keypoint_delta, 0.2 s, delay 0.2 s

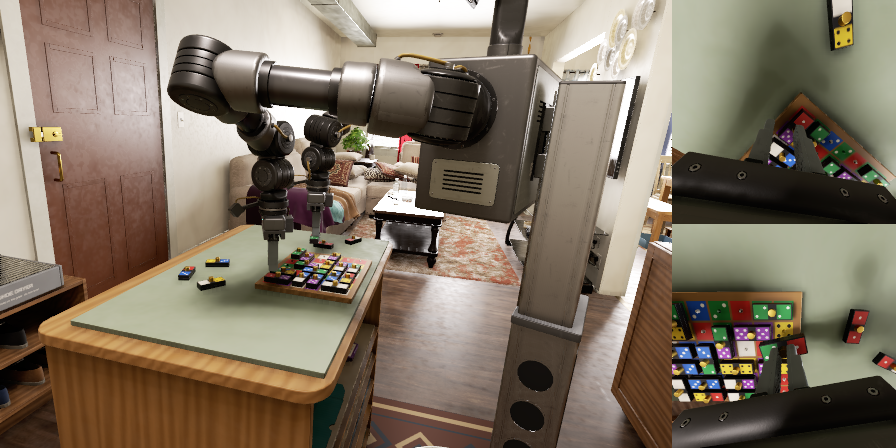R -43 312 1103, 0 100 0, 4 0 100, 10. L -133 330 876, 0 100 -1, -21 1 98, 26. Base. Camera 413, 1 25 97, 100 -5 0

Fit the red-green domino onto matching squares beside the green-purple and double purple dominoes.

R442506431494501510501501490 L393502505535499496464499509 B500500500
